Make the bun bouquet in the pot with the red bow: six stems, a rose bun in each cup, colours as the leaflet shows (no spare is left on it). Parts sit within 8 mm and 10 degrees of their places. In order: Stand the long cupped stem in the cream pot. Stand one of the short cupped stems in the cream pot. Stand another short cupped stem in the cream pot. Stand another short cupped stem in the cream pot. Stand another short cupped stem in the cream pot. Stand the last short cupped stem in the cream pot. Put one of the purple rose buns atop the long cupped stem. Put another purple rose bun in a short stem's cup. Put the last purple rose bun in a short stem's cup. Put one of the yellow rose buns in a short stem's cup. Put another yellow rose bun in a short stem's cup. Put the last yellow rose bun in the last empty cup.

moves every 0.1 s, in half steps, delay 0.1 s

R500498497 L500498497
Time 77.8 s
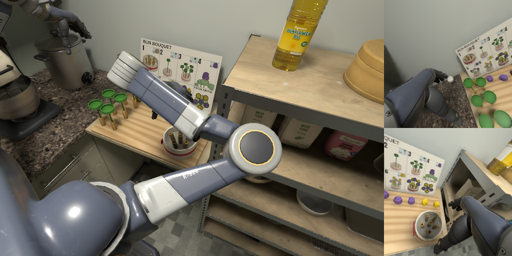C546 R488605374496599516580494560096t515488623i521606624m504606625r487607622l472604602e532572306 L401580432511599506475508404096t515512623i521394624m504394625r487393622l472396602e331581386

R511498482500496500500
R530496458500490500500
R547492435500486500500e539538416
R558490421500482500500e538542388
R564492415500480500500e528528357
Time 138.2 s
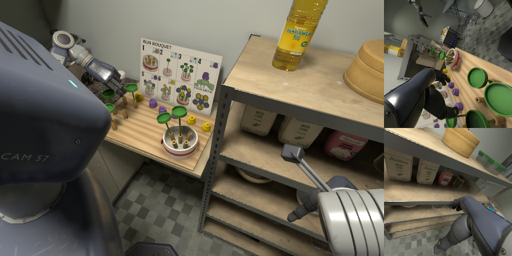C546 R571601295497599517586493551096t515488623i521606624m504606625r487607622l472604602e565589204 L424625426529591529418508557065t515493624i524413625m507413625r490460566l479461559e375617365

L446512536495476515500
L463520524496484511500
L479520513498490507500
hold
hold
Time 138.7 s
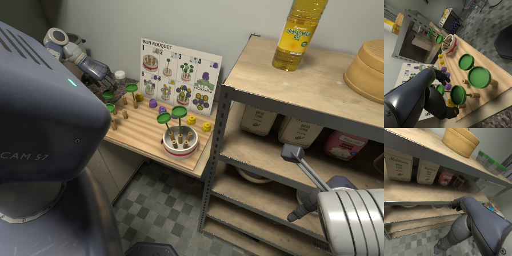C546 R570601295498599517586493551096t515488623i521606624m504606625r487607622l472604602e565589204 L411630435512595528408500539065t515493624i524413625m507413625r490460566l479461559e374612366

hold
hold
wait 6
L502498496
hold
hold
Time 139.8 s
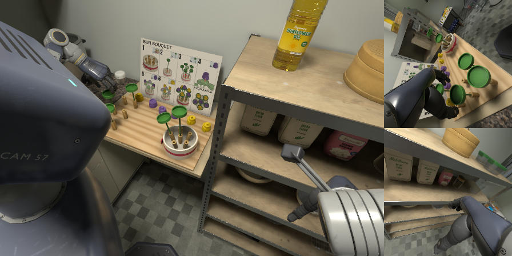C546 R571601295498599517586493551096t515488623i521606624m504606625r487607622l472604602e565589204 L411630434512595529408500539065t515493624i524413625m507413625r490460566l479461559e374613366

L497498497
L497500497t500498500
L499512498t500494500i499503500m500503500r500500499l500500499
L500526500t500499500i499500500m500501500r500499500l500500501e500508497
L500530500i500501500m500501500r500500501l500500501e500508497
L500526500499500498500t500496500i500504500m500504500r500500501
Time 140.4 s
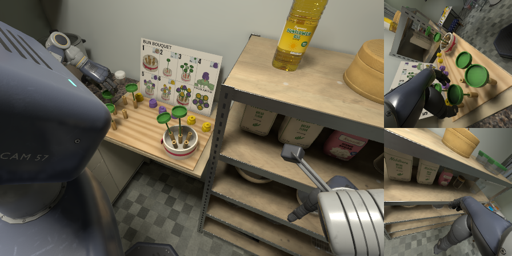C546 R571601295498599517586493551096t515488623i521606624m504606625r487607622l472604602e565589204 L411634435512595529408500539062t515491624i523414625m506415625r490460566l479461560e374614365

L499516498i500512500m500511500
L500506497t500495500i500510500m500507500
Lt500501500i500501500m500501500
Lt500494500i500499500m500500499r500500499l500500499
L499500498t501489499i500501499m500502499r500500497l500500497
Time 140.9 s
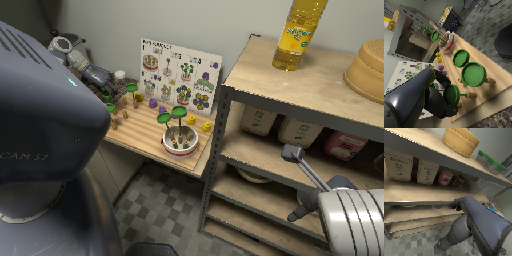C546 R571601295497599517586493551096t515488623i521606624m504606625r487607622l472604602e565589204 L411637435513595528408501539053t515489624i524421626m506420625r490460566l479461560e375616365

Lt501486499i500505499m500505499l501500497
Lt501489499r500500497
L500496497t501489499i499507500m500507499r500500497l501499497
L500480497r500500497
L500462497r500500497l500500498
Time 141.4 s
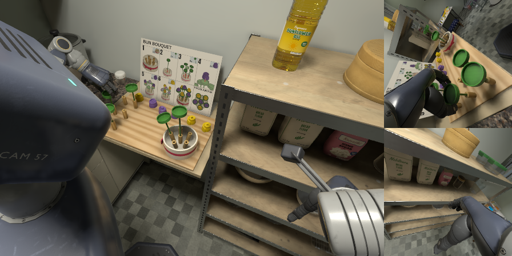C546 R571601295498599517586493551096t515488623i521606624m504606625r487607622l472604602e565589204 L411635435513595528408501539050t515486624i524421625m507421625r490460561l479460555e375615365

L499450498t501488499r500500497l500500498
L499446498
L500450497r500499498l500499498
L500462497e495472507
L499478498e495480504
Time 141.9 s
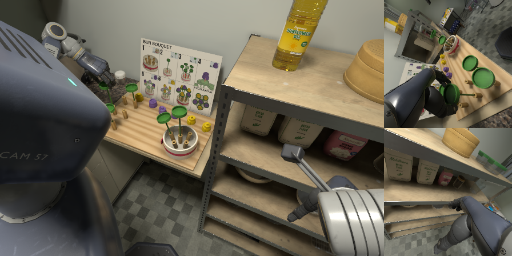C546 R571601295498599517586493551096t515488623i521606624m504606625r487607622l472604602e565589204 L411623435513595528408501539050t515487624i524421626m507421625r491459558l479459552e374608368

L497492497r499499498l500499499e500494503
hold
hold
Lr500498499
L500498497
L506494495
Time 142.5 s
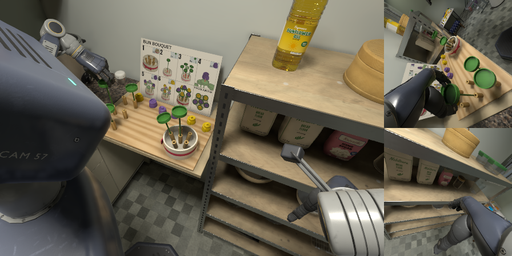C546 R571601295498599517586493551096t515488623i521606624m504606625r487607622l472604602e565589204 L411622435513595528408501539050t515487624i524421626m507421625r490457556l478458551e374607368

L519486491498500501500
L542480482496498501500
L570480474493496501500
L590482467492494499500e512506514
L599482465490494501500e513502515
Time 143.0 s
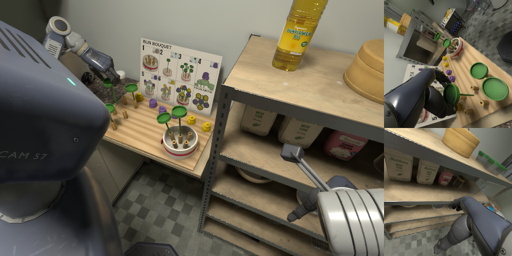C546 R570601295498599517586493551096t515488623i521606624m504606625r487607622l472604602e565589204 L423618431511596524407501537050t515487624i524421626m507421625r490457556l478458551e376608370

L601484463490494501500e518500521
L602488462490494501500e524502524
L602492462490494501500e528500529
L601490463490494501500e529494531
L601490463492494499500
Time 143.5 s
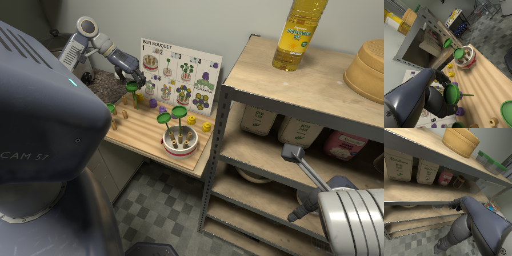C546 R571601295498599517586493551096t515488623i521606624m504606625r487607622l472604602e565589204 L449616422509598517405503532050t515487624i524421626m507421625r490457556l478458551e381608376

L601490463492494499500
L601492463490494501500e547488539
L602492462490494501500e550482539
L599494462492494499500e553482537
L596496465492494499500e556486534
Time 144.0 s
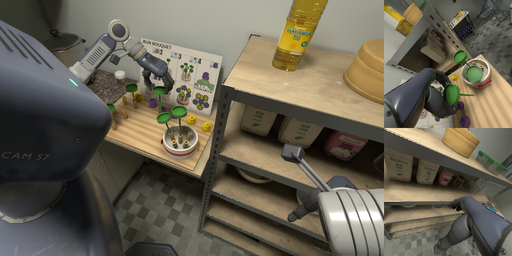C546 R571601295498599517586493551096t515488623i521606624m504606625r487607622l472604602e565589204 L477613412506599508404504526050t515487624i524421626m507421625r490457556l478458551e393604386

L577502470492494499500e549492526
L550514475e527500513
L523516483499498498500e511508504
hold
L499500498
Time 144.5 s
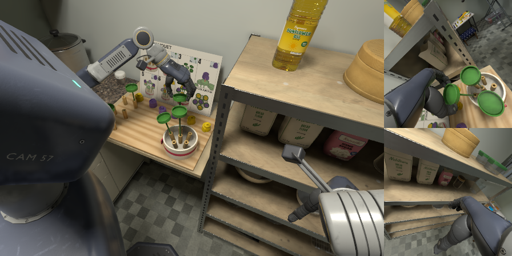C546 R571601295497599517586493551096t515488623i521606624m504606625r487607622l472604602e565589204 L495616404506600502403505522050t515487624i524421626m507421625r490457556l478458551e403603392

hold
hold
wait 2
L497498497
hold
hold
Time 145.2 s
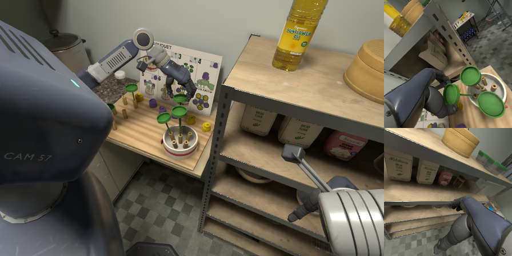C546 R571601295497599517586493551096t515488623i521606624m504606625r487607622l472604602e565589204 L495616404506600502403506522050t515487624i524421626m507421625r490457556l478458551e403603392

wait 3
L497498500
hold
hold
L499500498
hold
hold
L497506497
L499512496499500498500
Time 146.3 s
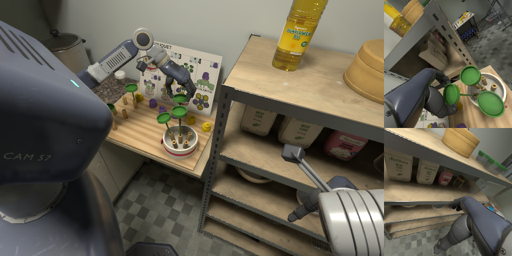C546 R571601295497599517586493551096t515488623i521606624m504606625r487607622l472604602e565589204 L495616404506600502403506522050t515487624i524421626m507421625r490457556l478458551e403603392

L499514496
L499514496
L499512496
L498510494
L498506494
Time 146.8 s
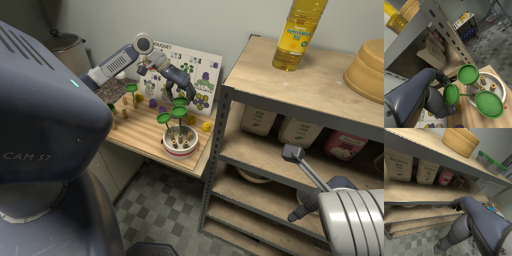C546 R571601295497599517586493551096t515488623i521606624m504606625r487607622l472604602e565589204 L495620404507600502403506522050t515487624i524421626m507421625r490457556l478458551e402606391

hold
L499500498
hold
L499502498
L499514496
L499530490
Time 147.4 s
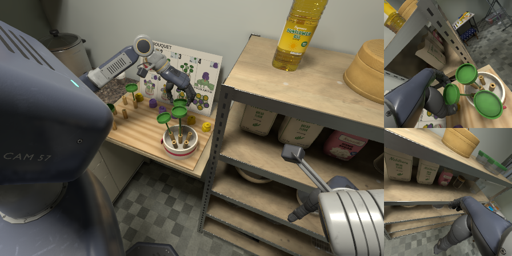C546 R571601295497599517586493551096t515488623i521606624m504606625r487607622l472604602e565589204 L495621403507600502403506522050t515487624i524421626m507421625r490457556l478458551e402607390

L498536489
L498534489e496514493
L499520493
hold
hold
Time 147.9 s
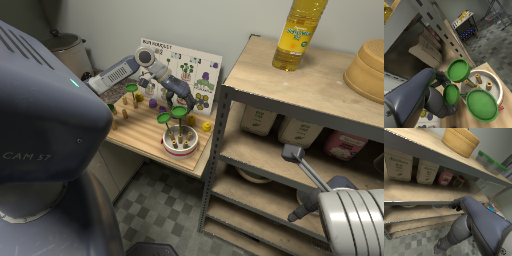C546 R571601295497599517586493551096t515488623i521606624m504606625r487607622l472604602e565589204 L495629401507600502403506522050t515487624i524421626m507421625r490457556l478458551e400612388

hold
Lt501494500i500503500m500503500
Lt499500500i500501500m500501500
Lt500501500i500498500m500499500
Lt500502500i500497500m500497500
Lt500503500i500496500m500496500
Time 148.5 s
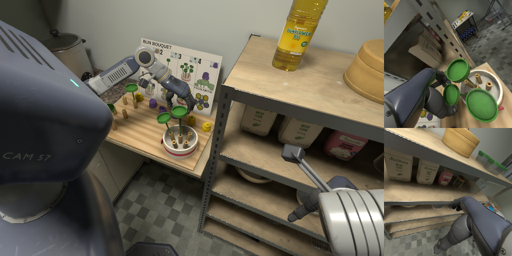C546 R571601295497599517586493551096t515488623i521606624m504606625r487607622l472604602e565589204 L495629401507600502403506522054t515489625i524419626m507419626r490457556l478458551e400612388

Lt500504500i500496500m500496500
Lt500502500r500501502l500500502
Lr500502506l500500503
L498488501t500502500i500497500m500497500r500501504l500501503
L498470507r500503504l501502506
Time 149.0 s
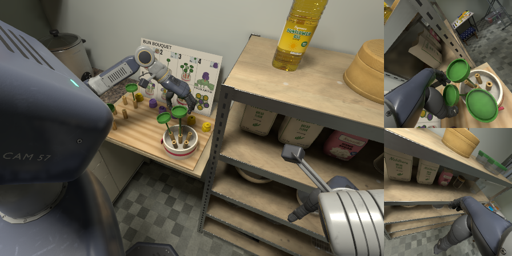C546 R571601295497599517586493551096t515488623i521606624m504606625r487607622l472604602e565589204 L495628401507600502403506522062t515492625i524415626m507415626r490459560l478459554e400611388

L490462513503500500500r500502504l501503504
L480468520l501501503
L460480530507498499500r500500502l500500502
L437490544513498500500r500500502e463494482
L421496552516498500500r500499502e454498474
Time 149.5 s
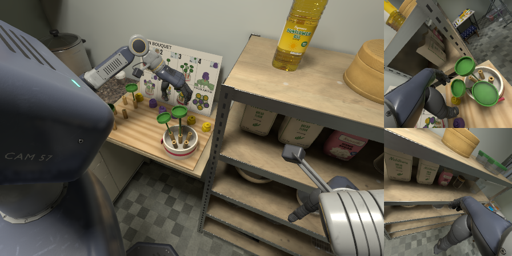C546 R571601295497599517586493551096t515488623i521606624m504606625r487607622l472604602e565589204 L487621409507599508402505521066t515494625i524413626m507413626r490461565l479461559e396608387

L415502558516498500500e457506471
L415506558516498500500e461510470
L416506556516500500500e464508470
L415506555517500501500
L414508556518498500500
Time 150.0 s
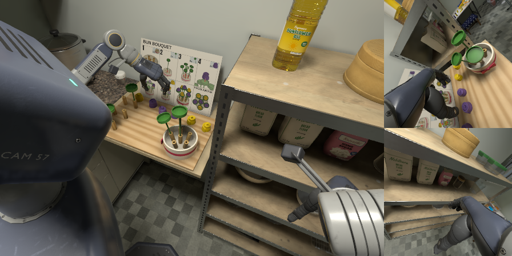C546 R571601295497599517586493551096t515488623i521606624m504606625r487607622l472604602e565589204 L464623426507597523402503521066t515494625i524413626m507413626r490460566l479461560e385610379

L415508555517498498500
L415508555516498500500e479504479
L416510556517498501500e482500482
L418510555517498501500e486502483
L434516543513498500500e491508487
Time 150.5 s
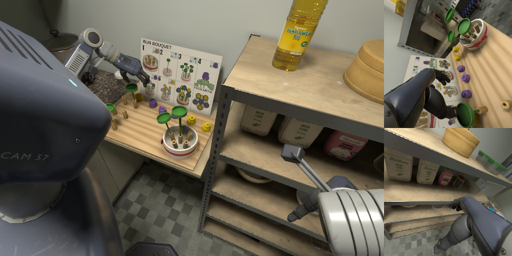C546 R571601295498599517586493551096t515488623i521606624m504606625r487607622l472604602e565589204 L443625441508593536402500520066t515494625i524413626m507413626r490460566l479461560e380612374

L455524528510500499500e495510491
L475522514506500500500
hold
hold
hold
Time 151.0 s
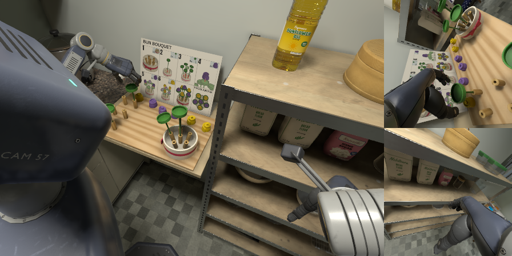C546 R571601295498599517586493551096t515488623i521606624m504606625r487607622l472604602e565589204 L434630447508591542402500519066t515494625i524413626m507413626r490460566l479461560e379614371

hold
hold
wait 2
L500514500t500498500m500501500
L500528500t501494500i500502500m500503500r500500498l500500499
L502530499t500499500i500499500m500501500r499500500l501500500
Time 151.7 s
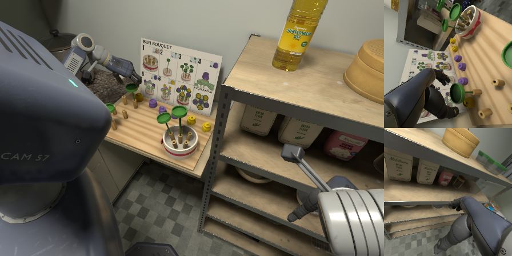C546 R571601295498599517586493551096t515488623i521606624m504606625r487607622l472604602e565589204 L434632448508591542402499519064t515493625i524413626m507413626r490460566l479461560e379615371

L502526499t500495500i500503500m500503500r500500499l500500499
L500518497t500494500i500506500m500507500r500500501l500500501
L500508497t500491500i500511500m500511500
Lt500497500i500509500m500505500
Lt500499500i500499500m500501500
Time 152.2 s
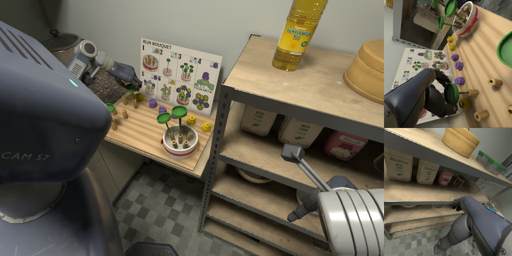C546 R571601295498599517586493551096t515488623i521606624m504606625r487607622l472604602e565589204 L435637448508591542402500519051t515487625i524421626m507421626r490460566l478461560e380619370

Lt500493499i499499499m500501499r500500499l501500498
Lt501487498i499502499m500504498r500500497
Li499505499l501500497
L499496498t501489499i500507500m499508499r500500497
L500480497r500500497l501500497
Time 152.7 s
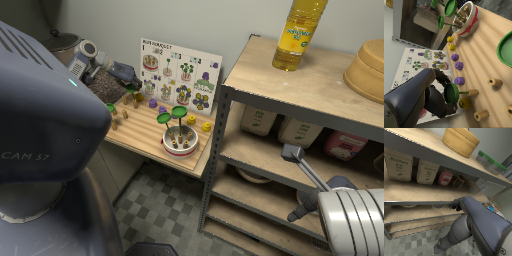C546 R571601295498599517586493551096t515488623i521606624m504606625r487607622l472604602e565589204 L435637448508591542402500519051t515485624i523419625m507420625r490460563l479461557e380619370

L500460497r500500497
L499448496t500488499m500506499r500500497l500500498e496470511
L497446497r500500497l500500498e495466512
L499452498e498470513
L500462497i499505499r500499498l500499498
